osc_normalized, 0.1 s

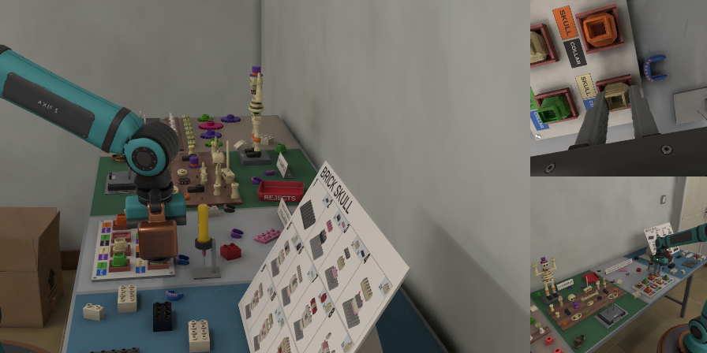R 483 -65 31, 0 12 -99, 100 9 1, 24. Base. Camera 590 -1406 641, 7 94 -32, 100 -7 0

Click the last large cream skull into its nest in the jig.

[-0.001, 0.000, 0.013, -0.001, 0.002, 0.010, 1.00, 0.000, 0.000, 0.000]
